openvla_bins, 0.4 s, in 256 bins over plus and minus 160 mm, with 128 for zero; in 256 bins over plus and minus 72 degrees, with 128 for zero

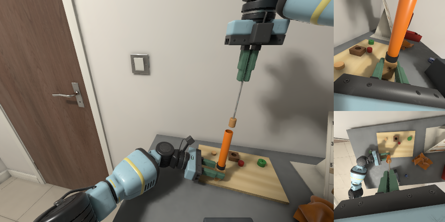R 197 -90 360, 1 89 45, 99 5 -11, 4. L 189 215 499, 96 26 -8, -19 44 -88, 28. Base. Camera 466, 0 -90 -45

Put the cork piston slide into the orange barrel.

123 132 124 128 127 127 0 128 128 128 128 128 128 0 128 128 128
